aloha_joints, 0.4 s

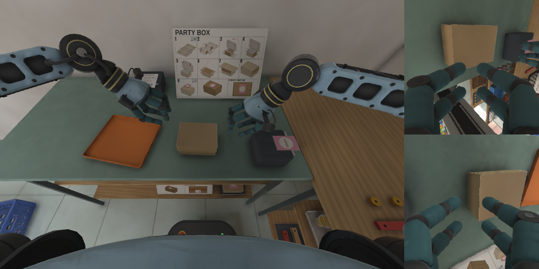R joints 104 59 -101 118 111 -64 -34, 423 -109 137, 2 46 -89, 3 89 46, 26, tips 19 -21 131, 19 21 131, -19 21 131, -19 -21 131. L joints 114 61 -108 112 -52 62 -50, 435 123 181, -2 -60 -80, -3 -80 60, 13, tips 18 14 131, 19 -15 130, -19 -15 130, -19 15 130. Torso joints 621. Base. Head 0 54. Camera 126 2 511, 58 0 -81, 0 -100 0
[1.986, 1.069, -1.892, 1.961, -0.903, 1.090, -0.872, 0.12, 0.018, 0.014, 0.131, 0.019, -0.015, 0.130, -0.019, -0.015, 0.130, -0.019, 0.015, 0.130, 1.816, 1.028, -1.767, 2.060, 1.943, -1.111, -0.587, 0.23, 0.019, -0.021, 0.131, 0.019, 0.021, 0.131, -0.019, 0.021, 0.131, -0.019, -0.021, 0.131, 0.621, 0.000, 0.000, 0.000, 0.001, 0.949]

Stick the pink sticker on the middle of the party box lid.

[1.978, 1.081, -1.860, 1.948, -0.846, 1.085, -0.900, 0.13, 0.018, 0.015, 0.130, 0.019, -0.015, 0.131, -0.019, -0.016, 0.131, -0.019, 0.016, 0.131, 1.729, 1.379, -1.748, 2.009, 2.162, -1.166, -1.065, 0.23, 0.019, -0.022, 0.131, 0.019, 0.021, 0.131, -0.019, 0.022, 0.132, -0.019, -0.021, 0.131, 0.621, 0.000, 0.000, 0.000, 0.002, 0.948]
